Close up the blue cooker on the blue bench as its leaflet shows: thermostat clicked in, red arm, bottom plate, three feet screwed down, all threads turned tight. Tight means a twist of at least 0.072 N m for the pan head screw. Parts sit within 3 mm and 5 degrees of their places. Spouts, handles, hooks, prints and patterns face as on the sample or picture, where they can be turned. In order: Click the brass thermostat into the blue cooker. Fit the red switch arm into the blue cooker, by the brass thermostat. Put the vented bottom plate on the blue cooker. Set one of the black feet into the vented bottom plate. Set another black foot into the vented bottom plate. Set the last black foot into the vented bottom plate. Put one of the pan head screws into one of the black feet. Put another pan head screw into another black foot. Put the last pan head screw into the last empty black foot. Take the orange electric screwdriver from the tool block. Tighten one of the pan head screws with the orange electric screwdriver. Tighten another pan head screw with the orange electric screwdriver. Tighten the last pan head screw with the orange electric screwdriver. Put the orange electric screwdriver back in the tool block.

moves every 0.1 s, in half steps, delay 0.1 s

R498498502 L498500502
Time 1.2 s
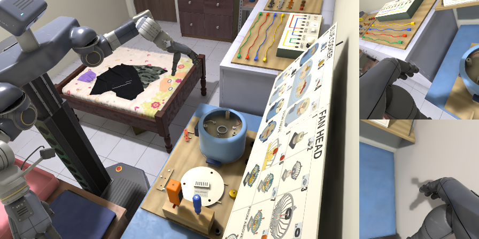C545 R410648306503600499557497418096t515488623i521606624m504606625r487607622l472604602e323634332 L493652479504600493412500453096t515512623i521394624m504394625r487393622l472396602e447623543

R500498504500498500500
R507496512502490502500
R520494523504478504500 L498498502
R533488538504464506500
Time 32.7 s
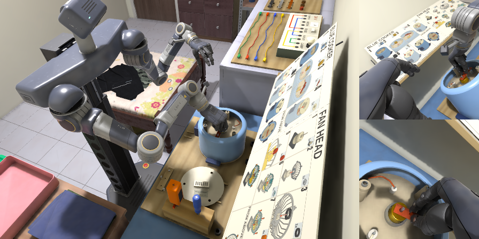C545 R527705435511599496585488449000t515538625i524551626m506553625r490543555l478542551e459665382 L516668507530579446462562569096t515511623i524397625m506395625r490460567l478461560e449705546

Rt500499500i500501500m500501500 Lt500495501m500505500
Rt500498500i501506501m500503500 Lt500496500m500505500
Rt500497500i501507501m500504500 Lt500491502i500503501r500499499l501499499
Rt500494499i500511499m500507500r500499502l500499501 Lt500498500i499500500l501499500
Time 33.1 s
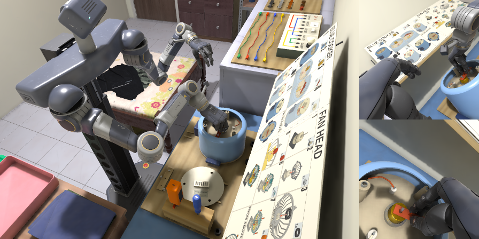C545 R527705435511599496585488449004t515535625i524552626m506555625r490543555l478542551e459665382 L516668507530579446462562569086t515503625i524403626m506402625r490460566l479461559e449705546

Rt500487499i500518500m500514500r500499504l500499503 Li500499500
Rt500491500r500498507l501498506
Ri500509499r500499504
Rl500500502
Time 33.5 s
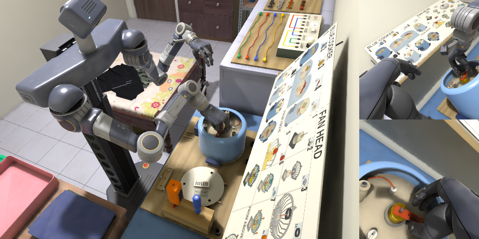C545 R527705435511599496585488449030t515524625i524569626m506569625r490541562l479539556e459665382 L516668507530579446462562569086t515504624i524402626m506402625r490459566l479461559e449705546

Rr500500502l500500502
Rl501499503
hold
Rr499500502l500500502
R496490498 L499500490
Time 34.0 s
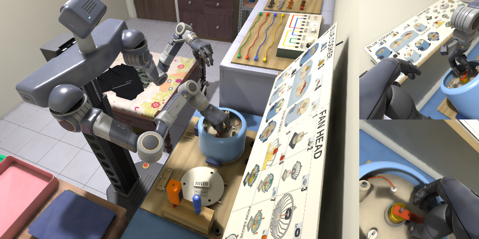C545 R527705435511599496585488449031t515524625i524570625m506569625r490541564l479539559e459665382 L516668507530579446462562569086t515504624i524402626m506402625r490459566l479461560e449705546

R496474498 L503502472502496502500e514508482
R496460496r500499501e506476495 L507504449504494504500e521512472
R493450489e503472490 L511508425506492503500
R487444469500498500500e493476469 L513514406507490505500
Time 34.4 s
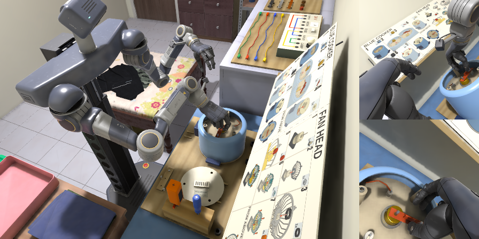C545 R527697434512599496585488449031t515524625i524570625m506569625r490541566l478539560e460661381 L519670497530581450457559569086t515504624i524402626m506403625r490459566l479461560e452707541

R474442444500492498500e478480442 L512516398505488506500
R464442423500488496500e462484421 L510518397505488506500
R459448414498486496500e449490415 L504522395507486505500
R459454412498484496500e439494416 L500524396509486507500
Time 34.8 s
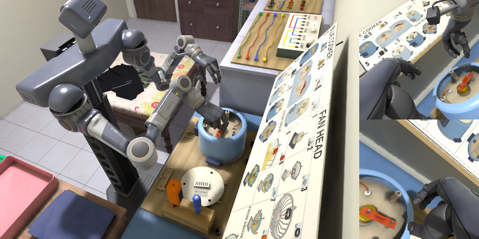C545 R519684417515599496589485458031t515524625i524570625m506569625r490540566l478539560e452658366 L521675472530585457447552567086t515504624i524402626m506403625r490459566l479461560e456709536

R459458410498482496500e427498415 L496526396509484509500
R457460410498480496500e415500416 L494528398507482509500
R457462408498478496500e406504423 L490528399507480511500
R457464408497476494500e397510432 L486528397509478513500
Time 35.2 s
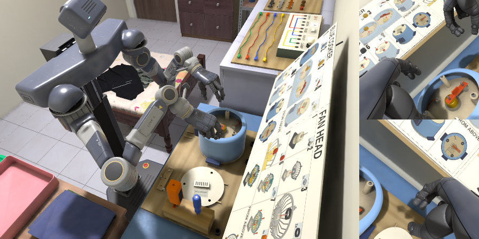C545 R511677399518598496594482471031t515524625i524570625m506569625r490540566l478539560e434657348 L521681453528590466436544563086t515504624i524402626m506403625r490459566l479461560e467708529

R455466408497474494500e390518443 L482528397509478513500
R454466406497470492500e385520455 L480530401507476513500
R454466406499466490500 L478532404508474515500
R454466406499462490500 L476532404506474518500
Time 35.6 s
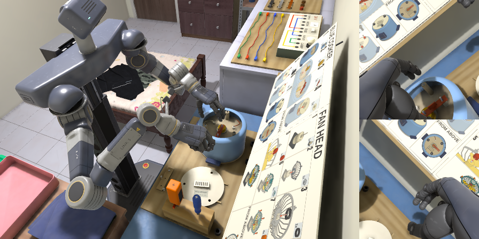C545 R502669379524597500597476493031t515524625i524570625m506569625r490540566l478539560e409662338 L517688431522595476421532553086t515504624i524402626m506403625r490459566l479461560e483703514

R456464406499460490500 L474534404506476518500
R459464408499460490500 L473538406506476518500e529470405
R461466411499460490500 L473540408504476518500e517472406
R468470425499466490500 L473544412502476518500e501480411
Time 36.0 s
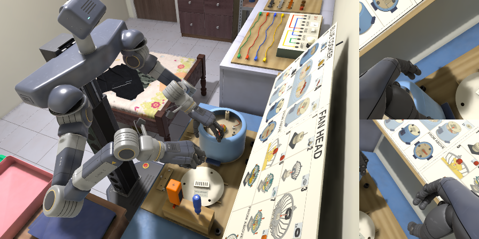C545 R493662358531595508593469521031t515524625i524570625m506569625r490540566l478539560e393668337 L511697410513598484409518538086t515504624i524402626m506403625r490459566l479461560e489696493

R476478446501476494500 L472552416502476518500e490484417
R485486469500486498500 L472558422500478516500e483490429
L473568432500480516500
R498496502 L478576446499484514500
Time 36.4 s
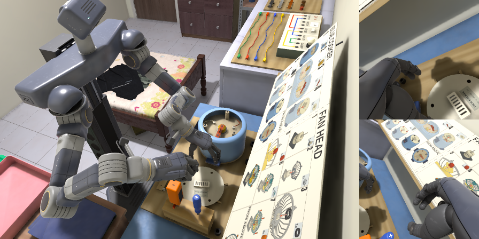C545 R490658350532594512588466532031t515524625i524570625m506569625r490540566l478539560e392668337 L504712391501599487402504520086t515504624i524402626m506403625r490459566l479461560e486694477

R501498506500500500500 L484582461499488508500
L488578477498494504500
L493558491498498502500
L498536498
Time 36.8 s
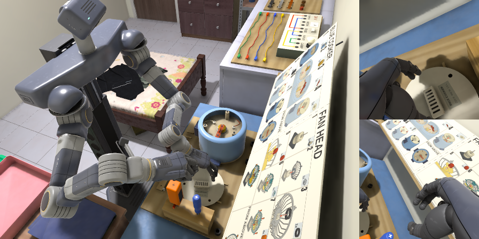C545 R490658350532594512588465532031t515524625i524570625m506569625r490540566l478539560e392668337 L502726386498599487401500516086t515504624i524402626m506403625r490459566l479461560e480697474

hold
L498502502
R498498502
hold
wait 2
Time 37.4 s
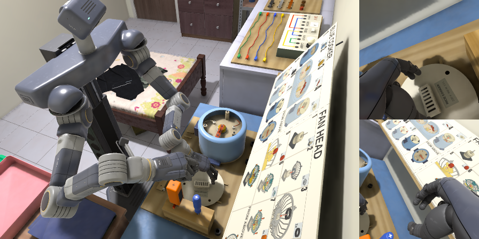C545 R490658350532594512588465532031t515524625i524570625m506569625r490540566l478539560e392668337 L502729386498599486401501516086t515504624i524402626m506403625r490459566l479461560e480698474

R499498506 L501498506
hold
L500498504
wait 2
L498510502500498500500t500495500i500504500m500505500
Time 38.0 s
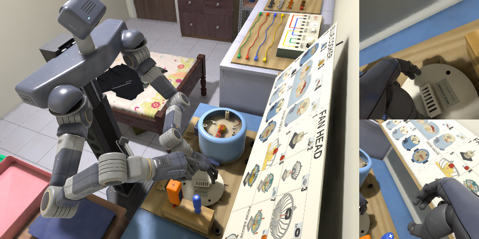C545 R490658350532594512588465532031t515524625i524570625m506569625r490540566l478539560e392668337 L502728386498599486401501516086t515504624i524402626m506403625r490459566l479461560e480698474

L498522502
L496528500t500495500i500504500m500505500e498502504
L496530500t500495500i500504500m500505500
R500500504 L498524502t500495500i500504500m501505500
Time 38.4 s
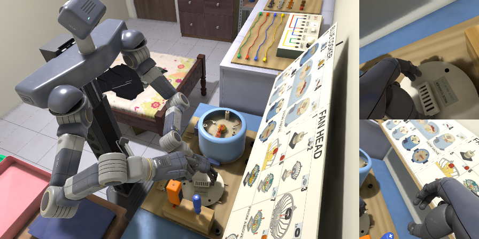C545 R490658350532594512588465532031t515524625i524570625m506569625r490540566l478539560e392668337 L502733386499599486401501515076t515498624i524407626m506408625r490459566l479461560e479699475

L498518502t500495500i500504500m501505500
L498508502t500495500i500504500m500505500
Lt500495500i500504500m500505500
Lt499500500i500504500m500499500
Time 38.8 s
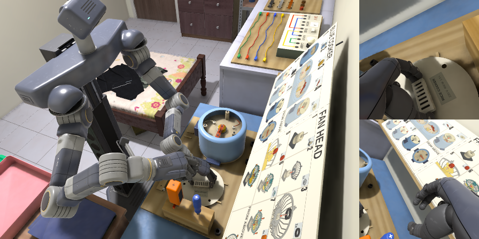C545 R490659350532594512588466532031t515524625i524570625m506569625r490540566l478539560e392668337 L502737386498599487401500515065t515493624i524412626m506414625r490459566l479461560e478700475

Lt500501500i500504500m500499500
Lt500494500i500502500m500503500
Lt501478498i499508499m500511498r500500498l500500498
Lt502465494i499514499m499516497r500500497
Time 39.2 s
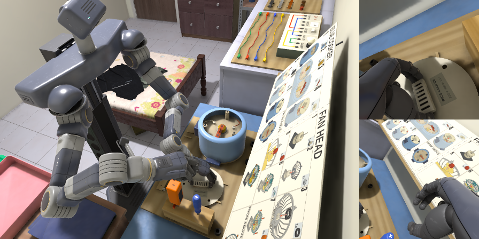C545 R490659350532594512588465532031t515524625i524570625m506569625r490540566l478539560e392668337 L502737386498599486401500515062t515491624i524415625m507415625r490459565l479460559e478700475

Lt503463492i499517498m499518496l500500497
L500498502t503462492i499519498m499520496r500500497
Lm500520496r500500497l501500498
L500496502r500500497l501499498
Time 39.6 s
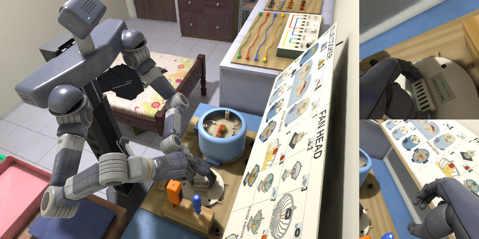C545 R490659350532594512588465532031t515524625i524570625m506569625r490540566l478539560e392668337 L502737386498599486401500515060t515490625i524415625m506415625r490460561l479460556e478700475

L498482502r500500497l500499498
L498460502
L500436504t503462491r500499497l500500498
L501416506500502502500
